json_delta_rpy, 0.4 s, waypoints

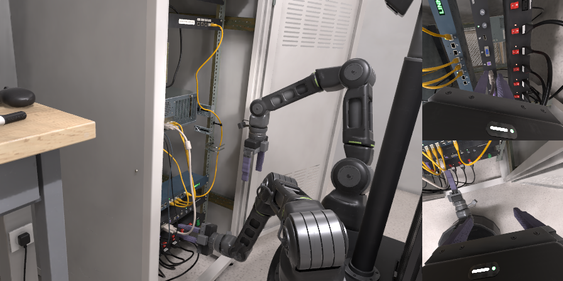R 427 -299 580, 0 0 -100, 0 -100 0, 110. L 614 -111 333, 99 5 -10, -11 36 -93, 24. Camera -51 819 1111, 49 -81 -33, -84 -54 8

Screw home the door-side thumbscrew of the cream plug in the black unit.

{"right": {"position": {"x": -0.1, "y": 0.0, "z": 0.0}, "rotation": {"roll": -0.1, "pitch": -0.1, "yaw": 0.0}}, "left": {"position": {"x": -36.9, "y": -33.0, "z": 23.0}, "rotation": {"roll": -13.0, "pitch": 10.4, "yaw": -8.8}}}
